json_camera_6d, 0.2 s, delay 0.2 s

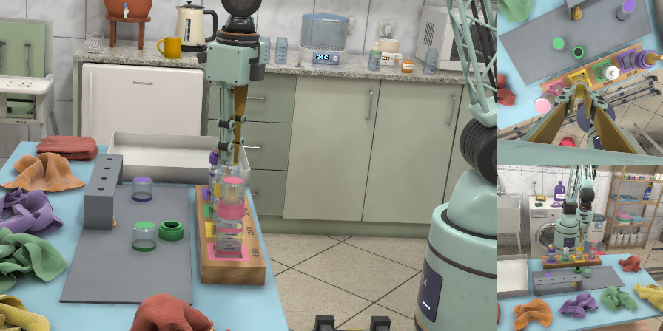R -41 -27 1548, -8 95 31, 42 -25 87, 20. Base. Camera 683, 8 -95 -31
{"arm": {"position": [-0.041, -0.027, 1.548], "rotation": [-0.905, -0.197, 0.378, 0.419, -0.254, 0.872], "gripper": 0.020}, "base": [0.000, 0.000, 0.000]}

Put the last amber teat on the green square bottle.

{"arm": {"position": [-0.066, -0.050, 1.553], "rotation": [-0.920, -0.234, 0.314, 0.364, -0.220, 0.905], "gripper": 0.020}, "base": [0.000, 0.000, 0.000]}
